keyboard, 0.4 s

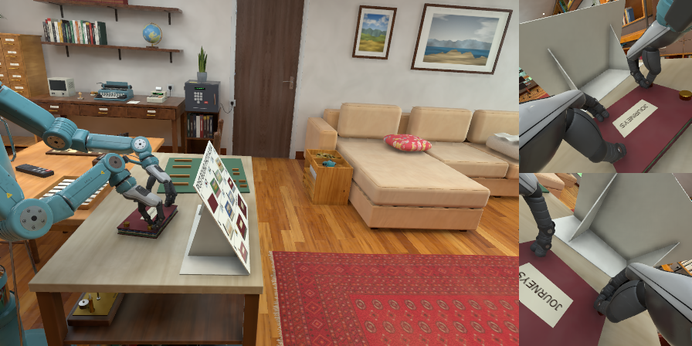R -315 549 926, 5 100 0, 99 -5 -12, 0, tips 21 42 122, 21 51 123, 4 58 124. L -339 547 1078, -4 94 -34, -95 7 30, 57, tips 20 -12 124, 21 -83 125, 6 -85 125. Base. Camera 1388, 2 36 93, 100 -6 0

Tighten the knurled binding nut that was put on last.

R> r8 w2 thumb -3 -22 9 index 1 18 5 middle -1 11 3 L> z2
